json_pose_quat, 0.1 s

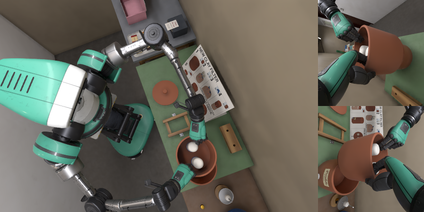R 609 -103 327, 53 0 -85, -2 100 -2, 0, tips 18 40 124, 24 55 125, 9 55 125, -10 43 56, -22 42 51. L 607 82 321, 52 0 -86, -3 100 -2, 0, tips 16 -44 123, 24 -59 125, 8 -59 125, -11 -43 56, -22 -41 51. Base. Camera 501 -15 1191, -16 19 -97, 93 37 -9
{"right": {"position": [0.609, -0.103, 0.327], "rotation": [0.273, -0.012, 0.962, -0.006], "gripper": 0.000, "thumb": [0.018, 0.040, 0.124], "index": [0.024, 0.055, 0.125], "middle": [0.009, 0.055, 0.125], "ring": [-0.010, 0.043, 0.056], "little": [-0.022, 0.042, 0.051]}, "left": {"position": [0.607, 0.082, 0.321], "rotation": [0.269, -0.015, 0.963, -0.006], "gripper": 0.000, "thumb": [0.016, -0.044, 0.123], "index": [0.024, -0.059, 0.125], "middle": [0.008, -0.059, 0.125], "ring": [-0.011, -0.043, 0.056], "little": [-0.022, -0.041, 0.051]}, "base": [0.000, 0.000, 0.000]}

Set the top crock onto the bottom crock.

{"right": {"position": [0.637, -0.126, 0.326], "rotation": [0.278, -0.025, 0.960, -0.005], "thumb": [0.019, 0.074, 0.105], "index": [0.021, 0.040, 0.118], "middle": [0.004, 0.040, 0.116]}, "left": {"position": [0.630, 0.058, 0.319], "rotation": [0.276, -0.030, 0.961, -0.006], "thumb": [0.018, -0.072, 0.107], "index": [0.021, -0.045, 0.119], "middle": [0.005, -0.043, 0.116], "ring": [-0.011, -0.043, 0.055], "little": [-0.021, -0.040, 0.052]}}
